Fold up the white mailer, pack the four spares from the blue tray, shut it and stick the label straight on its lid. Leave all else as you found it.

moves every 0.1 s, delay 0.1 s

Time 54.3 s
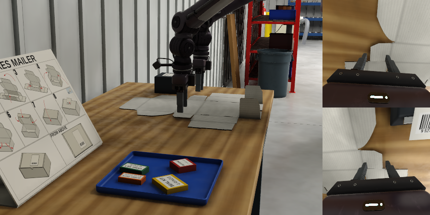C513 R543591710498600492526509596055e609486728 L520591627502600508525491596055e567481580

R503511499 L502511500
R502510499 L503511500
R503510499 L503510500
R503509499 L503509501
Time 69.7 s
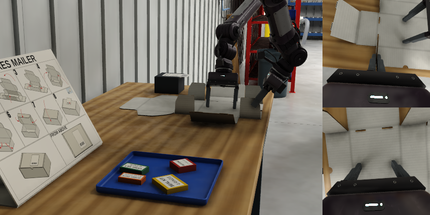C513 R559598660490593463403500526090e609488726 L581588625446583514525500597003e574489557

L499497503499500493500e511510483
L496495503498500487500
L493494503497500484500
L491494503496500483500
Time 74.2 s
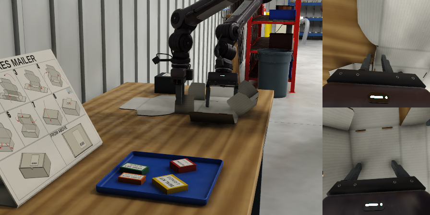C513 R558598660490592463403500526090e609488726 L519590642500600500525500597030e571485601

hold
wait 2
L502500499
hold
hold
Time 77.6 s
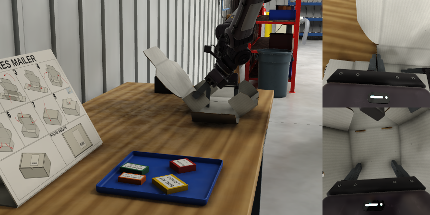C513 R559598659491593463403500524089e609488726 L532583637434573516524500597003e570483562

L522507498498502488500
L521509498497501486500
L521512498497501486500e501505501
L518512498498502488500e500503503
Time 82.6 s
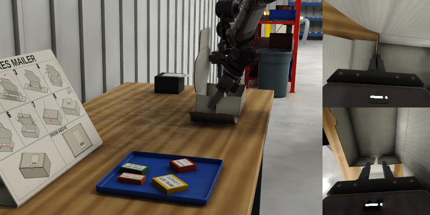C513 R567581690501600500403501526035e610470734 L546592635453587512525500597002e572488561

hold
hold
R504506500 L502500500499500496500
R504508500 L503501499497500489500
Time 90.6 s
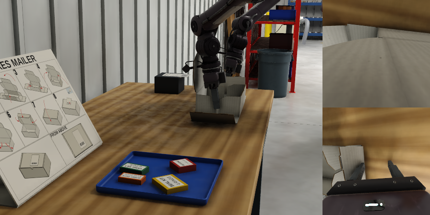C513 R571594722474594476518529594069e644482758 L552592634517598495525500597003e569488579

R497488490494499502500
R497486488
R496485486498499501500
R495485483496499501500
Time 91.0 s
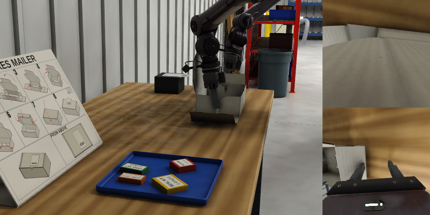C513 R570589718472591469516536592069e647481759 L552592634518598495525500597003e569488579

R495486481494499502500e495498499
R494488479495499502500
R494489477496499501500
R493489472496499501500
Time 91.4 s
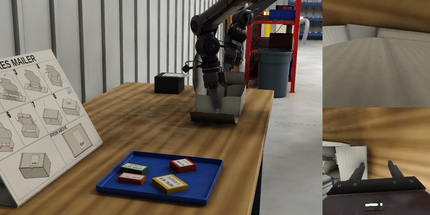C513 R567583710471588462514543589070e646479759 L552592634518598495525500597003e569488579

R493490469
R492493466499500501500
R492495464e481503491
R492499466
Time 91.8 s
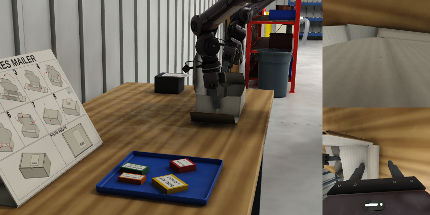C513 R564580697470586459513546588070e642481757 L552592634518598495525500597003e569488579

R492503469
R495508477501500499500
R498511486503501499500
R499511495508502502500
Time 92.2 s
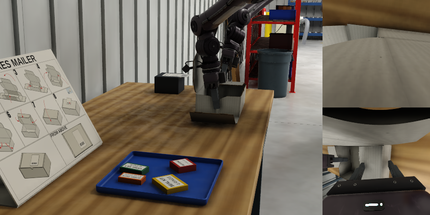C513 R561582685471587460513545588070e634483753 L552592634518598495525500597003e569488579

R501510501512503503500
R502509504515503503500
R503509506515504504500
R503506505513504503500
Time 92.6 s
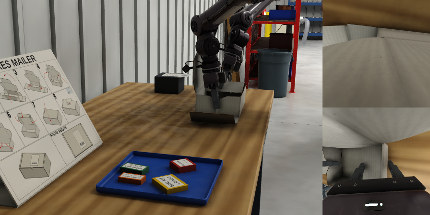C513 R561586686465591478516529594070e630485750 L552592634518598495525500597003e569488579

R502503504512503502500e487500490
R502501503511503501500e486499489
R502502504511504501500
R504504506512505502500
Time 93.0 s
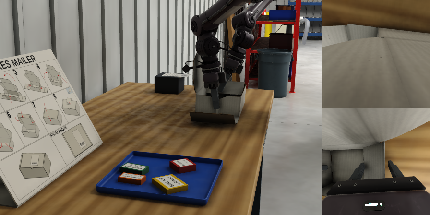C513 R562587687462592494520515597071e626486747 L552592634518598495525500597003e569488579

R504506509512505502500
R503506508509503501500
R503505507
hold
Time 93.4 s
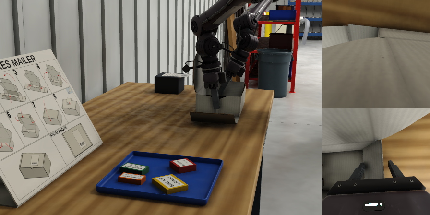C513 R562588689458590510525501597071e622488743 L552592633517598495525500597003e569488580

hold
R501500502
hold
hold
R500504504501500501460
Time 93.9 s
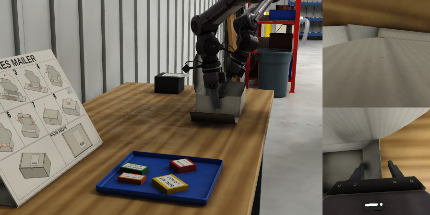C513 R563588689459591510526500597071e622488742 L552592634517598495525500597003e569488580

R500508506501500502460
R500508505501500501460
R500505502500500500460
R501504500500500500460
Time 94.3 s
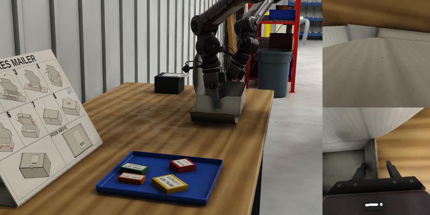C513 R563591691458590511526500597054e623489743 L552592634517598495525500597003e569488580

R502504502501500500469
R502503502
R501503498
R501504497
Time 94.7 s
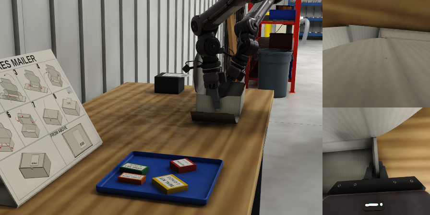C513 R563592692457590511526500597015e623489743 L552592634517598495526500597003e569488580

hold
R500504496500500499495
hold
hold
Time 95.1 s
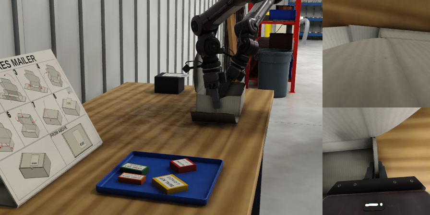C513 R563592692457590511526500597012e623489743 L552592634517598495526500597003e569488580

R500503496500500500500
hold
hold
R501506498e496501496
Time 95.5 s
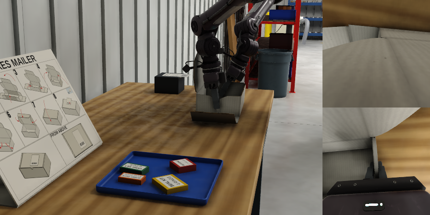C513 R563592692457590511526500597011e623489743 L552592634517598495526500597003e569488580

R502509500
R502512500
R502512500
R502511500
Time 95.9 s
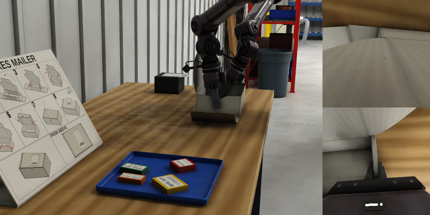C513 R563594692457590511525500597010e623490742 L552592634517598495526500597003e569488580

R502511500
R502508500
R502505500
R501501500500500500496
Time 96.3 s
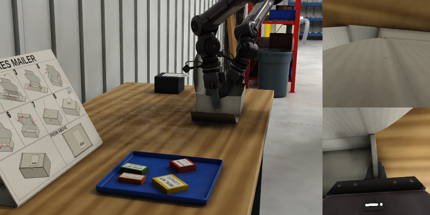C513 R563595692458590512526500597010e623490742 L552592634517598495526500597003e569488580

R501499500500500500508
hold
R501499500
hold
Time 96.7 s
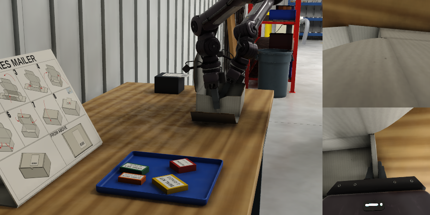C513 R563595692459590511526500597009e623490742 L552592634517598495526500597003e569488580

hold
R501499500
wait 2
R501502500
R501505501
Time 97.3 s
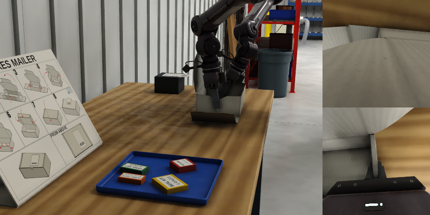C513 R563595692458590511526500597009e623490742 L552592634517598495526500597003e569488580

R501508501500500501500
R501511501
R501513501
R501515501
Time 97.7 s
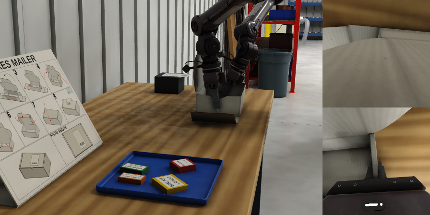C513 R563596692459590511526500597010e623491742 L552592634517598495526500597003e569488580

R501516501e497504495
R501517501
R500517502
hold
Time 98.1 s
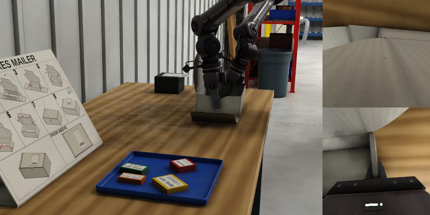C513 R563597692460591511526500596010e622491741 L552592634517598495526500597003e569488581

R500516502
hold
hold
L502503498500499499540
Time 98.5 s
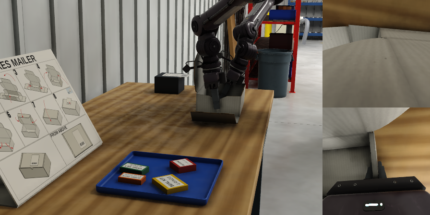C513 R563597692461591510526500597010e622491741 L552592634517598495526500597003e569488580

L502503498500499499540
L501503498500500499540
L501503498500500499540
L502503498500499499540
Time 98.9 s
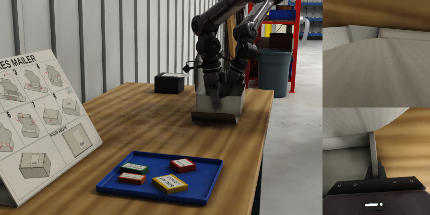C513 R563597692461591510526500597010e622491741 L552592633517598495526500597006e569488580

L500501501500499500540
L499500502500500500540
L500499502500500500528
hold
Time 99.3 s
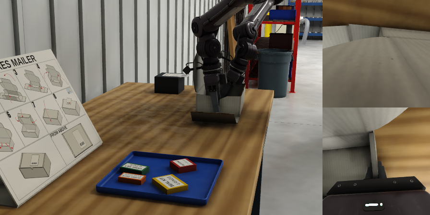C513 R563597692461591511526500597010e622491741 L552593633518598495525500597064e569488580

L499500500
R499513501501499504500 L503490500501500503500
R498506501 L510470499502500509500
R497502501501498504500 L511456495504499514500
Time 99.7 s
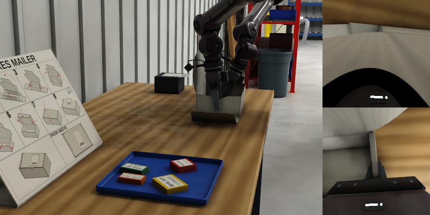C513 R563597692461591510526500597010e622491741 L553589633514599497525500597070e569488578

L508453489505499514500
L500457481506500510500
R501504500501500502500 L488465471507500506500
L480477462508501503500
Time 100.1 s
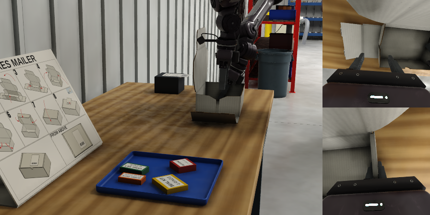C513 R562596692459591510524500597010e623490742 L554570627495600505525496597070e570479558

L479491457508501502500
L479504456508501502500
L481516456508501502500
L483523457507501503500
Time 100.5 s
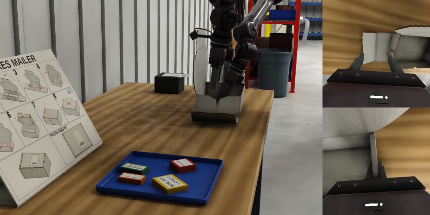C513 R562596692459591511524500597010e623490742 L545568608492598518526485595070e581475536

L484525458507501503500
L485527461507500503500
L486531466507500503500
R501504500 L491536477505501502500
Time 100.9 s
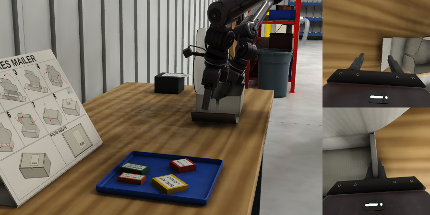C513 R562596692459591511524500597010e623490742 L537580590488595528528476593070e592476525

L497538494
L502532508
L504517514
L504503513501499500500
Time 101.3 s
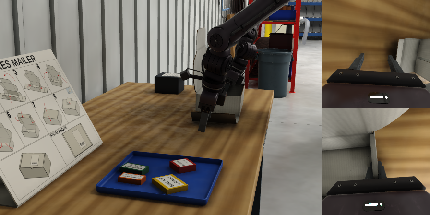C513 R562596692459591511524500597010e623490742 L536595588488594532529473592070e591482528

L504495512506501499500
L503492511508502498500
L503491511506501499500
L503491513503500499500
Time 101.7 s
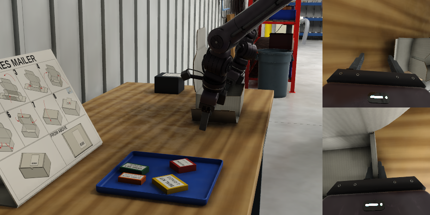C513 R562596692459591511524500597010e623490742 L537593593490591539530465589070e591483528

L505492517
L505494521
L506498522e492501508
L505505518498500501500
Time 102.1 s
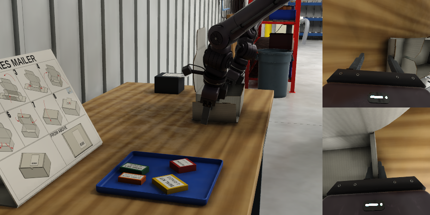C513 R562596692459591511524500597010e623490742 L539590600491591541529463588070e590483529

L504513511493499502500
L504515505490498503500
L503510501489498503500
L502507500489498503500
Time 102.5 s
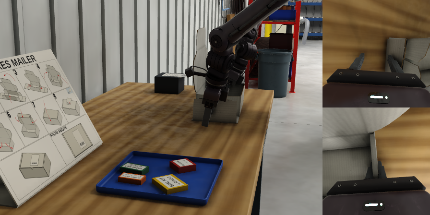C513 R562596692459591511524500597010e623490742 L540594604487594533529472592070e587485533

L502505501489498502500
L502504501491498502500
L501501503498500501500
L501498504504501499500
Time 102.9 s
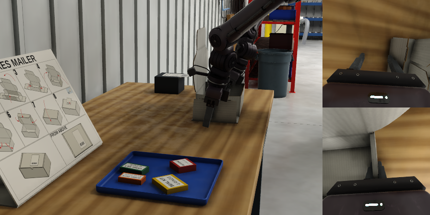C513 R562596692459591511524500597010e623490742 L540596603483597518526487596069e584487537

L501495505508502497500
L501493506511503497500
L502492508512503497500
L502491509511502497500
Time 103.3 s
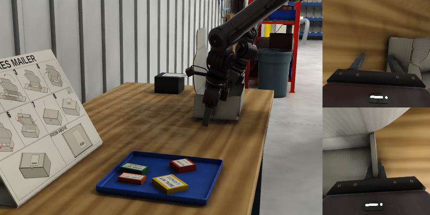C513 R562596692459590511524499597010e623490742 L540594605487594531529474592070e586486534

L503489510509502498500
L503488511
L504487512502501500500
L505486515503501499500
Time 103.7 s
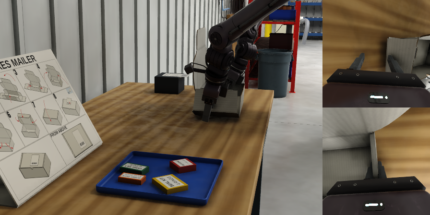C513 R562596692459590511524499597010e623490742 L540590608490591540530464588070e588485532

L505486518505501499500e497495501
L506487520505501499500e496498503
L506488521505501499500e497500503
L507490524504501499500
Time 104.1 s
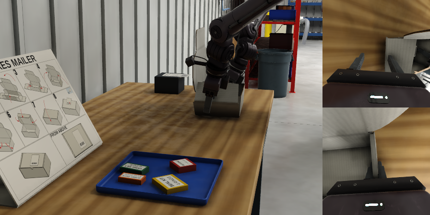C513 R562596692459590511524500597010e623490742 L542584615492588546530458586070e587484532

L508490529503501499500
L510491533502501499500
L510493534
L510496534
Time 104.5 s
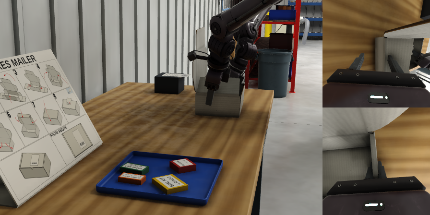C513 R562596692459590511524500597010e623490742 L546580628494586550530454583070e585485535

L509501533
L508506528
L505510519499500501500
L503511510496499503500e493504514
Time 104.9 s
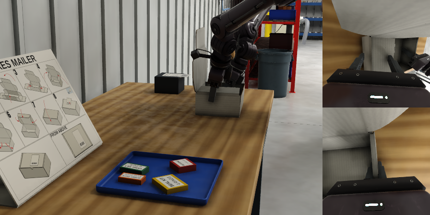C513 R562596692459590511524500597010e623490742 L549581641494586550531454583070e581489542

L501511502492498506500
L500509497490497509500
L500509494488496511500
L500508494488496510500
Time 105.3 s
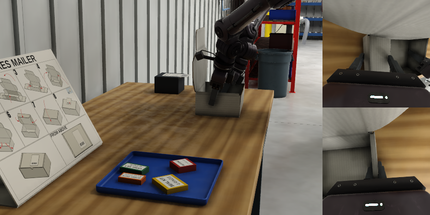C513 R562596692459590511524500597010e623490742 L549585641483591539531468589071e579490547

L500505495490496508500
L500502496491496506500
L500502496492497506500
L500504494491497507500
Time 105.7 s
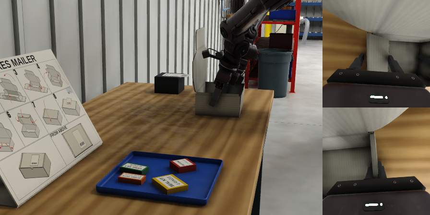C513 R562596692459590510524500597010e623490742 L549587640470592524529484594071e577492552

L500506490489495508500e494504518
L499508489490495507500
hold
L498510490495499501500
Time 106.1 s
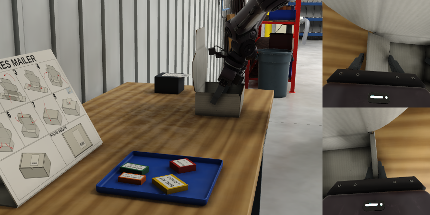C513 R562596692459590510524500597010e623490742 L549586639459590514525496597072e575493557

hold
hold
L496514488496499501460
L495517486496499501460
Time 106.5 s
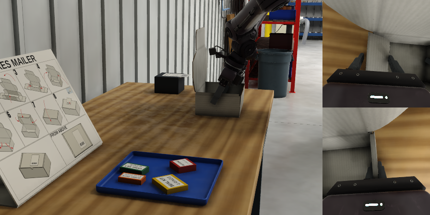C513 R562596692459590510524500597010e623490742 L549586639459590514525496597072e575493557

L495517486496499501460
L496512491496499501460
L499505498498500501460
L500503498499500501460
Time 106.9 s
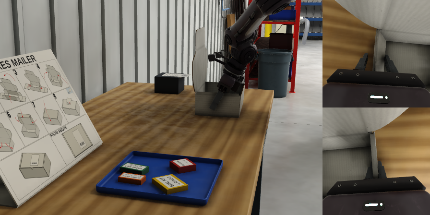C513 R562596692459590510524500597010e623490742 L548592636458590512524499597042e576495557

L500503496
hold
L501502499
hold
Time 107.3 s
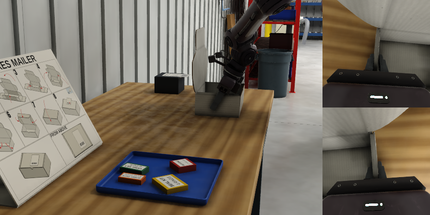C513 R562596692459590510524500597010e622490742 L548593635457590512524499597013e576495557

L501502500499500499496
L501502500499500499504
hold
hold
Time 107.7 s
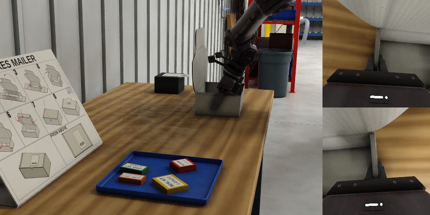C513 R562596692459590510524500597010e622490742 L548593635457590511524500597012e576495558

hold
hold
hold
L501505500
